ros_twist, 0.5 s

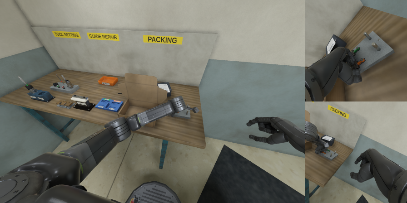R 382 -306 201, 36 34 -87, 91 8 41, 19, tips 15 23 125, 15 70 126, 6 44 74, -10 40 66, -21 39 60. L 569 -2 15, 5 14 -99, -100 0 -5, 18, tips 16 -24 106, 17 -69 107, 6 -44 74, -10 -41 66, -22 -39 60. Base. Head 14 42. Camera 84 18 561, 70 18 -69, 24 -97 -1

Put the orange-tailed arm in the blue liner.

right_twist: {linear: {x: 0.000, y: 0.000, z: 0.000}, angular: {x: 0.00, y: 0.00, z: 0.00}}
right_gripper: {position: 0.019}
right_thumb: {thumb_x: 0.000, thumb_y: 0.000, thumb_z: 0.000}
right_index: {index_x: 0.000, index_y: 0.000, index_z: 0.000}
right_middle: {middle_x: 0.000, middle_y: 0.000, middle_z: 0.000}
right_ring: {ring_x: 0.000, ring_y: 0.000, ring_z: 0.000}
right_little: {little_x: 0.000, little_y: 0.000, little_z: 0.000}
left_twist: {linear: {x: 0.000, y: 0.000, z: 0.000}, angular: {x: 0.00, y: 0.00, z: 0.00}}
left_gripper: {position: 0.012}
left_thumb: {thumb_x: 0.001, thumb_y: -0.009, thumb_z: -0.001}
left_index: {index_x: 0.002, index_y: 0.012, index_z: -0.002}
left_middle: {middle_x: 0.000, middle_y: 0.000, middle_z: -0.002}
left_ring: {ring_x: 0.000, ring_y: 0.000, ring_z: -0.004}
left_little: {little_x: 0.001, little_y: -0.001, little_z: -0.002}
cmd_vel: {linear: {x: 0.000, y: 0.000}, angular: {z: 0.000}}
head: {pan: 0.00, tilt: 0.00}
